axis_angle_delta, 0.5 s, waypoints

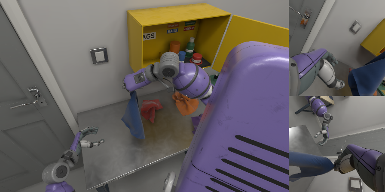R 571 -27 371, 62 2 -79, -3 100 0, 0, tips 13 45 124, 22 48 125, 3 51 126, -12 47 122. L 524 160 175, 17 -92 -36, -98 -18 0, 60, tips 15 -9 124, 21 -84 125, 4 -84 125, -13 -85 121. Base. Camera 89 118 824, 65 -28 -70, -38 -92 2

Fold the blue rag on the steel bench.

right position: -1.1 -1.1 0.0; rotation: -0.01 0.01 1.00 18.2; thumb: 0.8 3.7 -2.2; index: -0.4 -2.3 -1.3; middle: 0.2 -1.4 -0.8; ring: 0.0 0.0 0.0
left position: 0.9 -1.5 0.0; rotation: -0.20 -0.05 -0.98 9.6; gripper: 6.0; thumb: 0.0 0.0 0.0; index: 0.0 0.0 0.0; middle: 0.0 0.0 0.0; ring: 0.0 0.0 0.0
